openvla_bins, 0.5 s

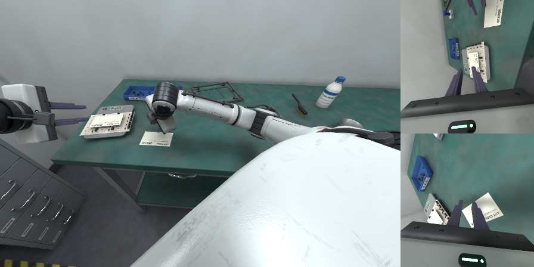R -180 -32 612, -35 24 91, 51 86 -4, 28. L -390 -66 473, -1 -16 99, 9 98 16, 28. Camera 466, 0 -68 -73

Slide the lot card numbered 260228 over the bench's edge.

118 149 128 137 123 133 56 128 128 128 128 128 128 56
